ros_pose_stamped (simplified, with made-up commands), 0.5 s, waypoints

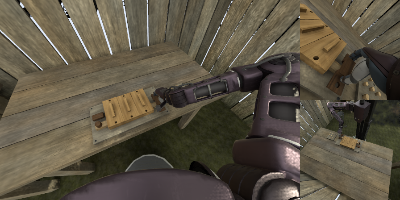R 443 -77 80, 12 4 -99, 93 35 13, 54, tips 13 6 104, 20 73 105, 5 72 105, -9 36 47, -18 35 42. Base. Camera 123 -8 538, 58 -4 -82, -7 -100 0
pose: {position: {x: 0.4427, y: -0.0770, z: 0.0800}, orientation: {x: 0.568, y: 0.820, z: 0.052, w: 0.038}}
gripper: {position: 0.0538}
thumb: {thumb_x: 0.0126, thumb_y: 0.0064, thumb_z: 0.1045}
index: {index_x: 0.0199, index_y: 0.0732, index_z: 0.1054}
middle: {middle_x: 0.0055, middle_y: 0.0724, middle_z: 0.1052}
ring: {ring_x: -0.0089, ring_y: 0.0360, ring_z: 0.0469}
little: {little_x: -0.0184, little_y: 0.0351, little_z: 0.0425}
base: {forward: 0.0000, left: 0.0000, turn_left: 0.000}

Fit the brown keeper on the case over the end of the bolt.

pose: {position: {x: 0.4486, y: -0.0743, z: 0.0655}, orientation: {x: 0.569, y: 0.821, z: 0.038, w: 0.031}}
gripper: {position: 0.0401}
thumb: {thumb_x: 0.0131, thumb_y: 0.0173, thumb_z: 0.1037}
index: {index_x: 0.0195, index_y: 0.0694, index_z: 0.1055}
middle: {middle_x: 0.0054, middle_y: 0.0653, middle_z: 0.1041}
ring: {ring_x: -0.0091, ring_y: 0.0362, ring_z: 0.0469}
little: {little_x: -0.0181, little_y: 0.0351, little_z: 0.0424}
base: {forward: 0.0000, left: -0.0001, turn_left: 0.000}
